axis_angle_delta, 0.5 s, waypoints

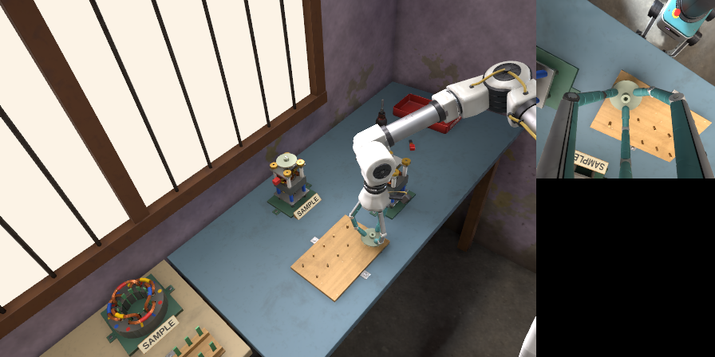R 502 -137 43, 0 0 -100, 0 100 0, 34, tips 0 -23 200, 20 12 199, -20 12 199. Base. Camera 95 497 1004, 59 -43 -68, -69 -71 -15

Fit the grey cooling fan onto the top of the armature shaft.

position: 0.0 0.0 -0.1; gripper: 1.8; thumb: 0.0 0.9 0.0; index: -0.6 -0.4 0.0; middle: 0.6 -0.4 0.0
base: 0.0 0.0 0.0
